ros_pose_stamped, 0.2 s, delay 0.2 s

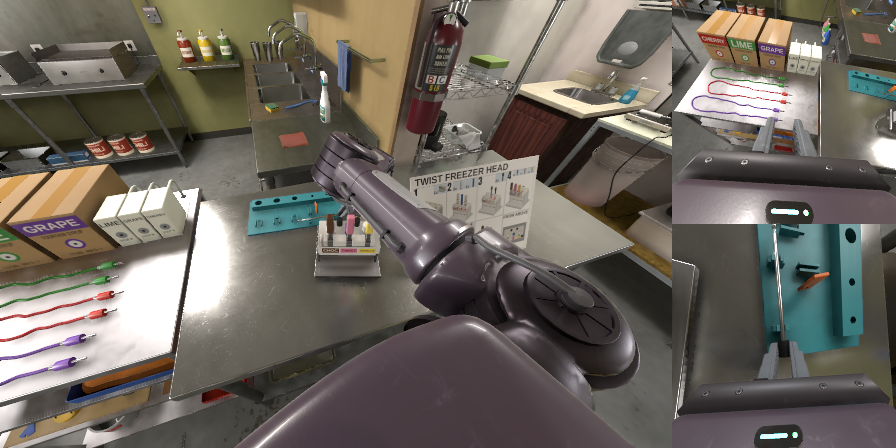R 599 -436 33, 42 15 -90, 86 -39 34, 15. L 417 426 408, 74 -19 -65, -25 -97 1, 26. Base. Head -37 47. Camera 119 -46 641, 54 -41 -73, -60 -80 0
right_pose: {position: {x: 0.5988, y: -0.4360, z: 0.0329}, orientation: {x: 0.803, y: 0.551, z: 0.221, w: 0.059}}
right_gripper: {position: 0.0153}
left_pose: {position: {x: 0.4165, y: 0.4259, z: 0.4080}, orientation: {x: 0.900, y: -0.112, z: 0.418, w: 0.055}}
left_gripper: {position: 0.0261}
base: {forward: 0.0000, left: 0.0000, turn_left: 0.000}
head: {pan: -0.639, tilt: 0.823}

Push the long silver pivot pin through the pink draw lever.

right_pose: {position: {x: 0.5986, y: -0.4360, z: 0.0462}, orientation: {x: 0.803, y: 0.551, z: 0.221, w: 0.059}}
right_gripper: {position: 0.0000}
left_pose: {position: {x: 0.4166, y: 0.4259, z: 0.4080}, orientation: {x: 0.900, y: -0.112, z: 0.417, w: 0.055}}
